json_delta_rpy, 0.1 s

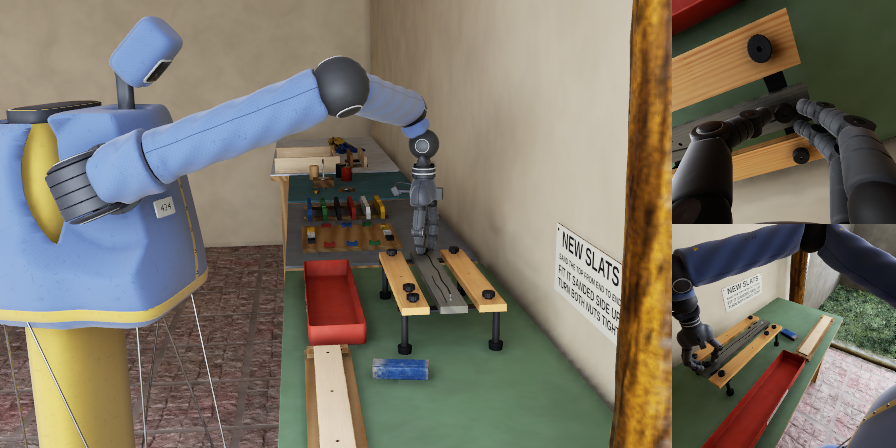R 714 292 144, -1 1 -100, 13 99 1, 29, tips 0 -27 177, 15 25 178, -15 25 178. Base. Camera 925 -1608 650, -22 95 -23, 97 22 -3

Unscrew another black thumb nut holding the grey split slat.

{"arm": {"position": {"x": -0.3, "y": -0.3, "z": 0.6}, "rotation": {"roll": 0.0, "pitch": 0.0, "yaw": -9.3}}}
